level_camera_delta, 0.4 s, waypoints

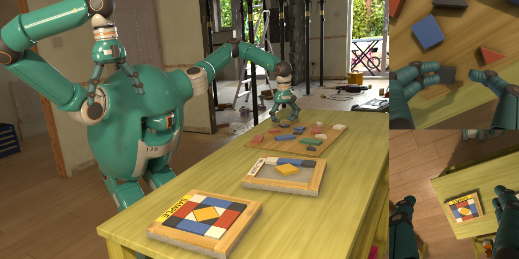R -231 142 895, 0 100 0, 77 0 64, 126, tips 0 -75 146, 12 74 147, -12 74 147. L 360 425 1422, 0 100 -1, -96 -1 -28, 42, tips 0 30 129, 12 -29 131, -12 -29 131. Base. Camera 468, -3 28 96, 99 10 0

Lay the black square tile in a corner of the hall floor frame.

R500499500500500500500 L507506531500508500499t500500500i500500500m500500500 B500501500
